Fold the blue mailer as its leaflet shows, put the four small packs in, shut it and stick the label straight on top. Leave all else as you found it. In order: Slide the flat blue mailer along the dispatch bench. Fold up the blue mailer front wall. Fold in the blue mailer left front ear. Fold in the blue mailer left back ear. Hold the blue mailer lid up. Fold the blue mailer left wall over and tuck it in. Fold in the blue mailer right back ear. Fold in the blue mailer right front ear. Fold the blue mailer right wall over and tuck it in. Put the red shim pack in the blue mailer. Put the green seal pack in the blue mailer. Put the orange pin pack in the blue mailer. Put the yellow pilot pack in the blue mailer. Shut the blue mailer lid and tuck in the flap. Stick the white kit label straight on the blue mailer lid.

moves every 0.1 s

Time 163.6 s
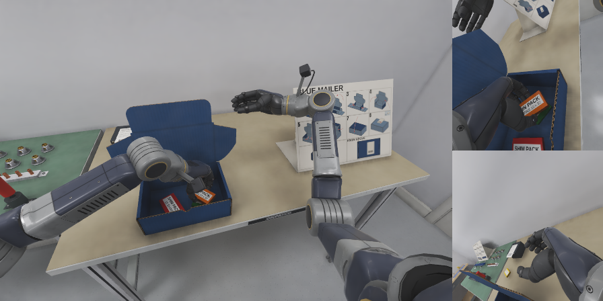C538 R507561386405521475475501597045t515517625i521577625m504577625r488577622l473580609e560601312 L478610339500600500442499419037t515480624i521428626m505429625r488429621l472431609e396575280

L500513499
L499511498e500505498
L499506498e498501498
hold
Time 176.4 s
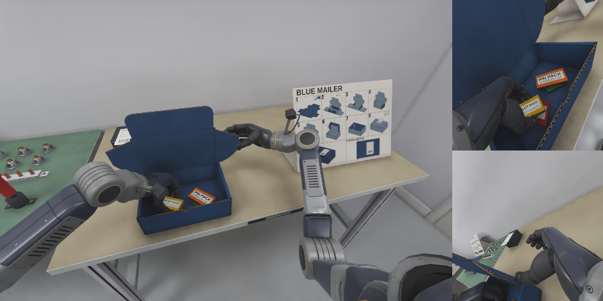C538 R500586374405521476475500597069t515506625i521590625m504590625r488591622l473592608e555619296 L456615335517599499473503404035t515482624i521432626m505431625r488431621l473435609e385590260

R502503481t501496499 Lt502477495i500513496
R498503479t501494499 Lt502478496i499512497m500506499
R492504476t500493499 Lr500502500
R484504476t500491499 Lt501479496
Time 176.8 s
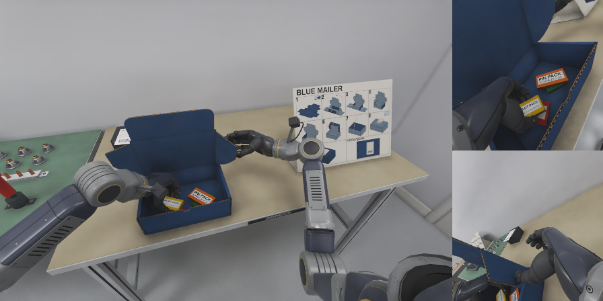C538 R500588367405521476475500597067t516508624i521590625m504590625r488591622l473592608e554624289 L456615335517599498473503404035t515482624i521432625m505432625r488431621l473436609e385590260

R476500482t499491499 Lm500505499
R471494490 Lt501480496i500511497
R469495498 Lt501481496
R468496505t500498500
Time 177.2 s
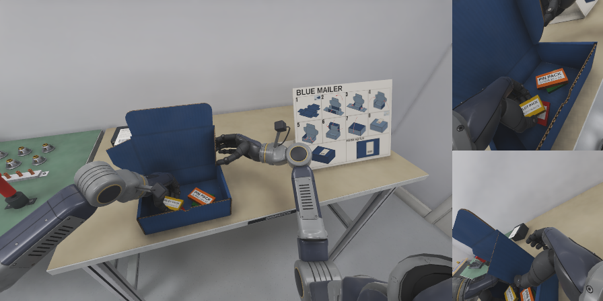C538 R488587361405521475474500597076t514499623i521590625m504590625r488591622l473592608e551625287 L456615335517599499473503404035t515482624i521432626m505432625r487431622l473436609e385590261

R470497512t500500501
R474497516t500502501
R485498511t501504501 Lt502479496
Rt501505501
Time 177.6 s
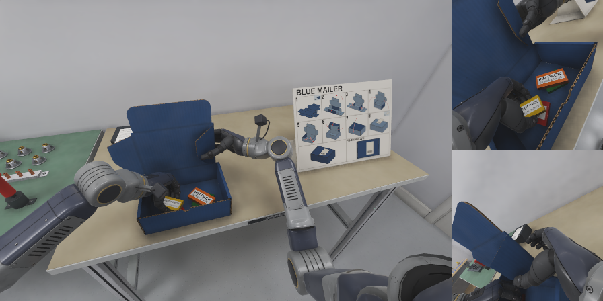C538 R478586366406521474474500597077t514498624i521590625m504590625r488591622l473592608e548622292 L456615335517599499474503404035t515482624i521432625m505432625r487431622l473436609e385590261

R500500500t501505501
Rt501505500
Rt501505500
Rt501500500i500495500m500496500r500496500l500496501
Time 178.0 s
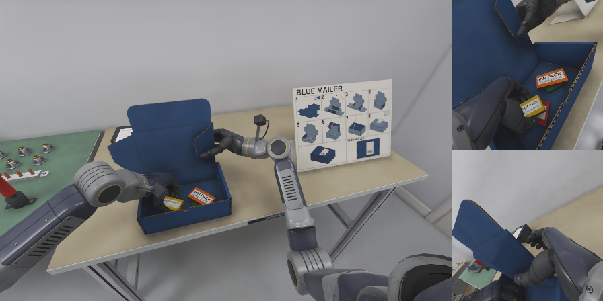C538 R478586366405521475474500597073t515502624i521590625m504590625r488591622l473592608e548623292 L456615335517599499473503404035t515482624i521432625m505432625r487431622l473436609e385590261

R501498497i500494500m500495500l500495501
R501496493500501501500t500498500i500494500m500495500r500496500l500494501
R501493493500500502500i500494500m500495500r500495500l500495500
R501491495499500502500i500495500m500495500l500496500
